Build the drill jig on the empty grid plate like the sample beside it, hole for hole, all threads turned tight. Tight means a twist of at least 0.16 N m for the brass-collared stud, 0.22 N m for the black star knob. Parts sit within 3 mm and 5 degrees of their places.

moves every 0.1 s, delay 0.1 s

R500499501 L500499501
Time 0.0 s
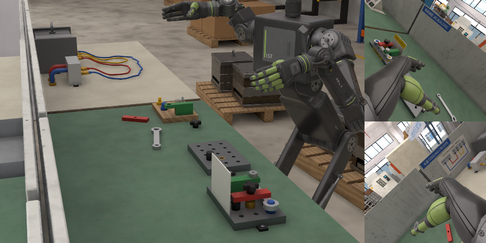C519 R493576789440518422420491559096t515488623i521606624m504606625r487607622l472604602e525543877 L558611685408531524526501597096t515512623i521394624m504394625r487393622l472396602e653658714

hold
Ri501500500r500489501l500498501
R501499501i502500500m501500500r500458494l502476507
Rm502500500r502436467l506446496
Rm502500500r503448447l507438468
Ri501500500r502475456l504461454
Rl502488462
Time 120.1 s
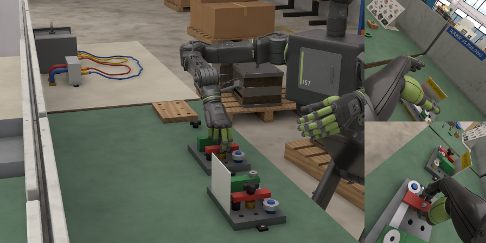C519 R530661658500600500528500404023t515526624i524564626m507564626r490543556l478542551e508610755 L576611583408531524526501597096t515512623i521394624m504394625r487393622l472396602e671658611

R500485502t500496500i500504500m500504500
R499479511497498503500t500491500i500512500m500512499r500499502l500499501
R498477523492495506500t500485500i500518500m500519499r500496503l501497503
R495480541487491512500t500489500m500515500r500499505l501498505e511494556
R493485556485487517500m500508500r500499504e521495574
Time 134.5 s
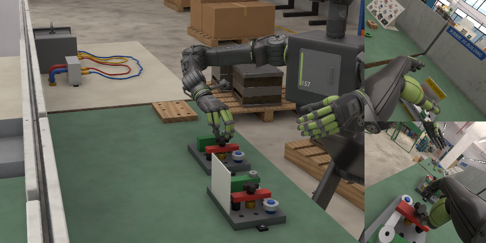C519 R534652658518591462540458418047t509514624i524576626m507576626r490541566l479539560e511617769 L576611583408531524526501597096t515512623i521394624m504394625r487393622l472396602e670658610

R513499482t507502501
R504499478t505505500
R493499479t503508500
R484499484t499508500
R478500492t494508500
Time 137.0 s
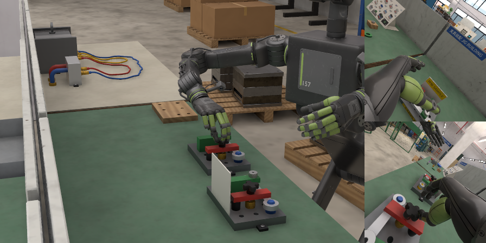C519 R528652654518591462540458418036t509525623i524576626m507576626r490541566l479539560e511618767 L576611583408531524526501597096t515512623i521394624m504394625r487393622l472396602e670658610

R507502509507486506500t503490501
R504502501510479509500t506494501
R502502498511478510500t506497501
R502501498511478510500t504502501
R502501499511478510500t502504500
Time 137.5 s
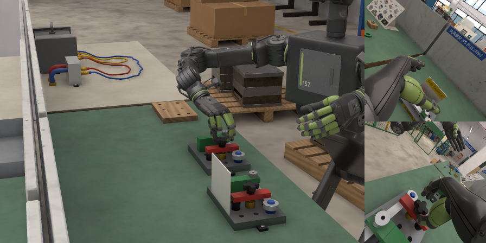C519 R531654658514597480567476430047t514513625i524576626m507576626r490541566l479539560e509616754 L576611583408531524526501597096t515512623i521394624m504394625r487393622l472396602e670658610

R502502500511477510500e498487462
R502502500511477511500
R502501500508483508500t500501500
R501500501504492504500
hold
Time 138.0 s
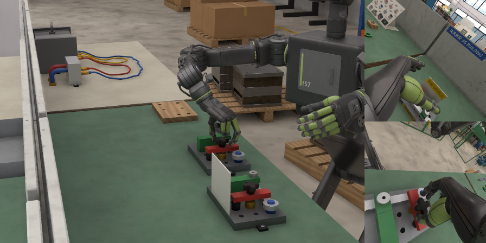C519 R531656658501600500590500457043t515518624i524576626m507576626r490541566l479539560e509611739 L576611583408531524526501597096t515512623i521394624m504394625r487393622l472396602e670658610

hold
R501499501
hold
hold
R501500500
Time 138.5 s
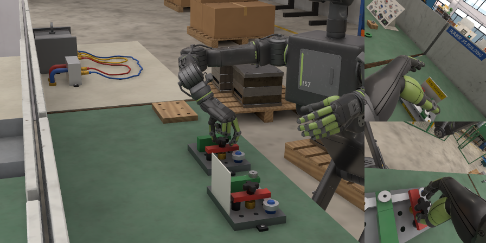C519 R531656658500600500591500458043t515518625i524576626m507576626r490541566l479539560e509611739 L576611583408531524526501597096t515512623i521394624m504394625r487393622l472396602e670658610

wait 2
R501499501
hold
Rt500505500i500494500m500494500
R500498501500501500500
R499497502500502500500t500505500i500494500m500494500
Rt500499500i500494500m500494500
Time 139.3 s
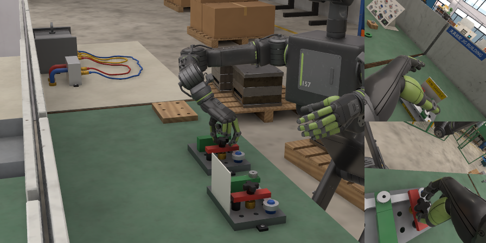C519 R531656658500600500590500457035t515521625i524570626m507571626r490541566l479539560e509611739 L576611583408531524526501597096t515512623i521394624m504394625r487393622l472396602e670658610

R501499501t500499500i500494500m500494500
R501500501i500494500m500494500
Rt500506499i500497499m500497499
Rt501518496i499493497m499493496r500500498l500500498
R499500502499503500500t502527492i498488495m499489494r500500497l501500497
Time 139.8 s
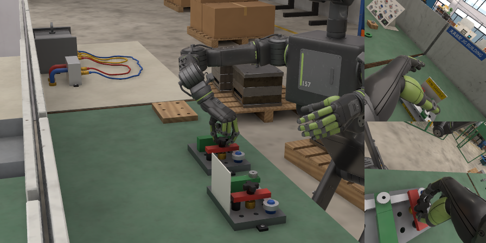C519 R531656658500600500590500456029t515521625i524565626m507565626r490541566l479539560e509611739 L576611583408531524526501597096t515512623i521394624m504394625r487393622l472396602e670658610

R499500501499516500500t502529491i498486495m499487494
R499499500500530500500i498485495m499486494r500500497l501501497
R499499500500537501500r500500497e498489527
R499499501500539501500t503527492i498486496l500500498 Le500500500
R499499501500539500500r500500497l500500498e500487521
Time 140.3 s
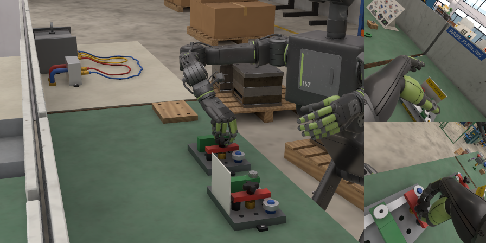C519 R531656657500600500568500427026t514524624i524565625m506565625r490541561l479540556e508609748 L576611583408531524526501597096t515512623i521394624m504394625r487393622l472396602e670659610

R499499501500539500500
R499499501499539500500t505527491r500501497l500501498
R499499501500539501500
R499499501500540501500
R499499502500540500500r499501498l500501498
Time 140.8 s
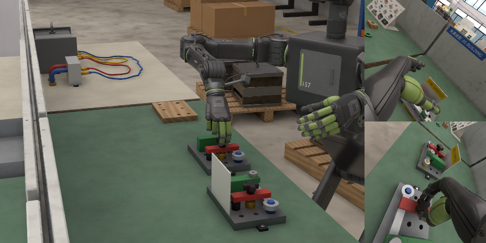C519 R530656657500600500497500400026t513524624i524564625m506566625r491541558l479541553e508602754 L576611583408531524526501597096t515512623i521394624m504394625r487393622l472396602e670659610

R499499502500540500500
R499499502500540500500
R499499502500540501500t508526492m499484494r500501499
R499499502500537501500
R499498502500524500500t511527492r500501500
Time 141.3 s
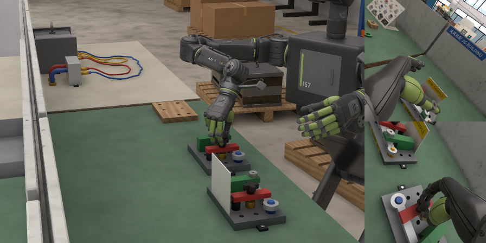C519 R530656657500600500437500422026t510525624i524564625m506567625r490542556l478542551e508603745 L576611583408531524526501597096t515512623i521394624m504394625r487393622l472396602e670659610

hold
R500498503501503500500
Rt514527491m499483493
hold
Rt511521494i498491497m499487495
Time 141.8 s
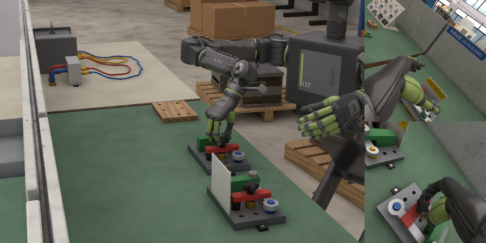C519 R530656657499600500422500437025t510525624i524563625m506567625r490543556l478542551e509603739 L576611583408531524526501597096t515512623i521394624m504394625r487393622l472396602e670659610

Rt503507499i499497499m500496499
R501496502t499499500i500501500m500501500
R501492502t499497500i500503500m500503500
R501486501t499495500i500505500m499505500e500491500
R501477501t502485500i500518500m499516499r500498504l500500503e500485502
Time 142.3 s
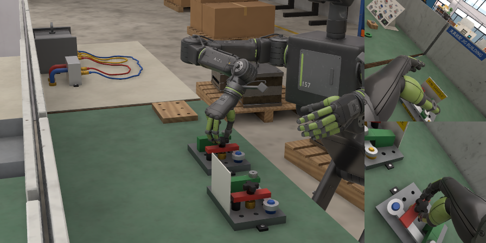C519 R530653658500600500422500438032t510522624i523566625m506571626r490543556l478542551e509601739 L576611583408531524526501597096t515512623i521394624m504394625r487393622l472396602e670658610

R502469502499500501500t504479500i500525500m500522499r500499504l500499503e501483502
R503462505494500503500t504483500i500520500m500517499r500498507l501498506e501482510
R505456508490500506500t503492500l500499503
R507460512489500507500r500500504l500500503
R508469513490500507500r500500502l500500502
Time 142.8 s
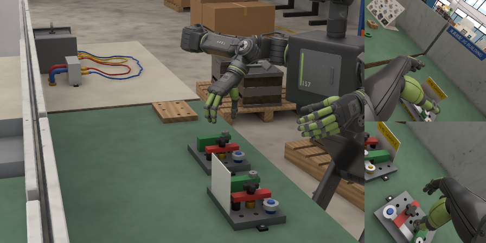C519 R531634660493599488422487438074t514502624i524590625m506591625r490540563l478540557e510592744 L576611583408531524526501597096t515512623i521394624m504394625r487393622l472396602e670658610

R505483509494500505500r500500502
hold
Rr500500502l500500501
R500499500
hold
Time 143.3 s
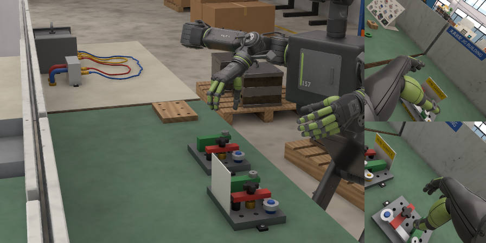C519 R532630662489598483423480439073t515503624i524590625m506591625r490540566l478540559e510591746 L576611583408531524526501597096t515512623i521394624m504394625r487393622l472396602e670658610

Rl501499501
hold
hold
hold
hold
